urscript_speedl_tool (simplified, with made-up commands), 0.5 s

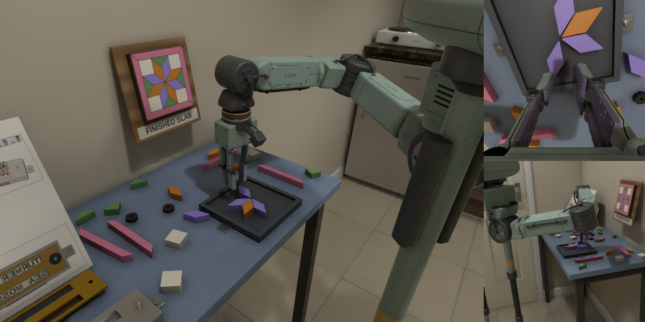R -7 419 684, 0 100 1, -76 1 -65, 30. Base. Camera 486, 1 48 88, 100 -2 0

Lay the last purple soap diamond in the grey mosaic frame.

speedl(in_tool([-0.002, 0.130, 0.012, 0.00, 0.00, -1.36]), a=5)
rq_move(191)
set_base([0.000, 0.000, 0.000])
